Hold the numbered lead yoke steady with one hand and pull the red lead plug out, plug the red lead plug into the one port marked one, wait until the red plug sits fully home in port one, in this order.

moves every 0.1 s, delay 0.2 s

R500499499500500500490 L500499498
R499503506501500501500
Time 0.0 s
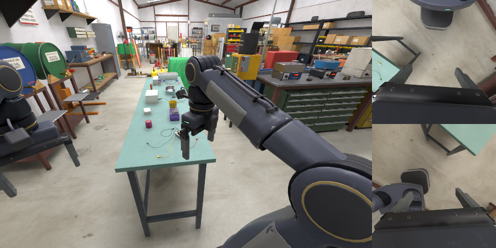C530 R509577344500600500570500571110e546543280 L415575314500600500430500429110e426548244

R498508518503501502481
R496513530504502503500
R494517540505502504484
R493520545505502504500
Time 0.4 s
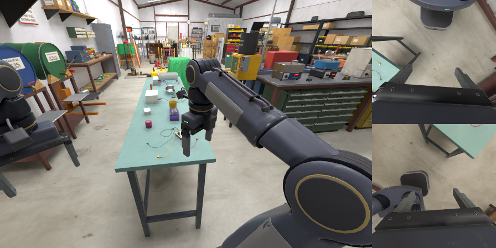C530 R508580350498600502571500571091e546543282 L415575314500600500430500429110e426548244

R493521548506502505490
R494520548507502505500
R494521548507502505491
R493521547506503505500
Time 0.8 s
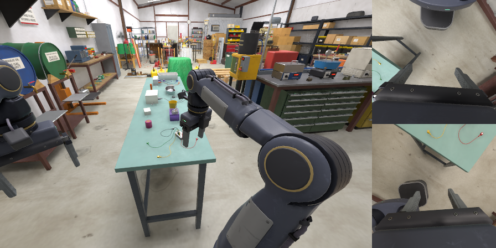C531 R505590373491599511573499568071e540542295 L415575314500600500430500429110e426548244

R492521548506503505500
R492521548507502505500
R493521548507502505500
R493521547507503505500
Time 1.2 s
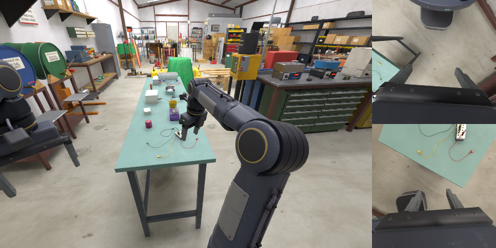C531 R502600395484597520576499566062e535544308 L415575314500600500430500429110e426548243

R493521547507503505500
R493521547507502505500
R493522547506502505500
R493522547506502505500
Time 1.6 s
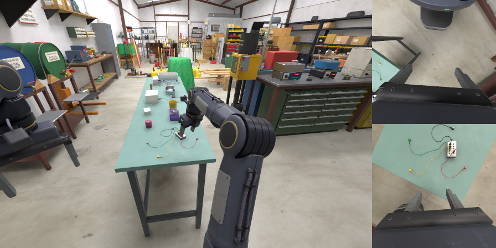C531 R500608413479594528578499563062e531548319 L415575314500600500430500429110e426548243

R492522547507502505500
R492522546507503505500
R493524546507503505500
R492525545507502505500
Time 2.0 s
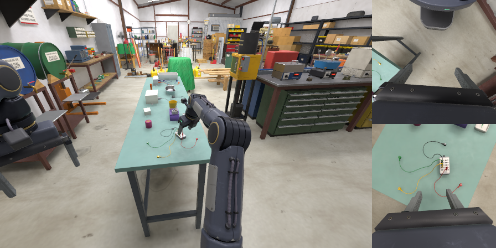C531 R496619434474589536580499560062e527558334 L415575314500600500430500429110e426548243

R492525544506502505500
R492525538505502505500
R494523528504502503500
R496515517503501502500
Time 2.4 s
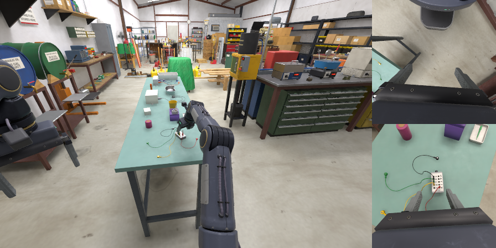C531 R493632456468584545582500557062e522578352 L415575314500600500430500429110e426548243

R497506506
hold
hold
L500500499
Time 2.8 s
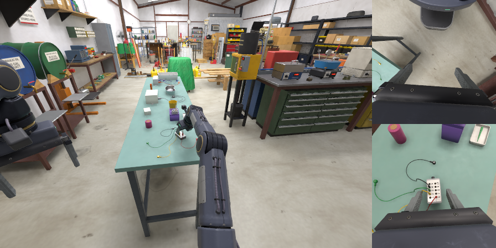C531 R492637461467582547582500557062e521584355 L415574314500600500430500429110e426548243

hold
R500498498
R500497497
hold
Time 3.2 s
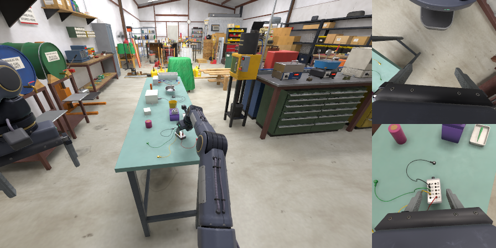C531 R492637461467582547583500556062e521583355 L415575314500600500430500429110e426548243

hold
R500500499
R498507501
R496515503
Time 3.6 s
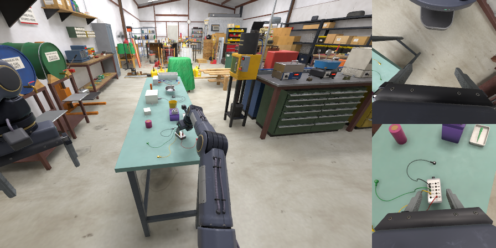C531 R492637461467582547583500556062e521583355 L415575314500600500430500429110e426548243

R496519504
R497517504
R497513503
R498509501
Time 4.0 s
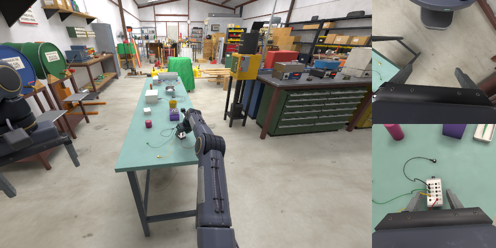C531 R490643462467582547583500556062e520587357 L415575314500600500430500429110e426548243

R499504500
R500500499
hold
R500498498500500500460
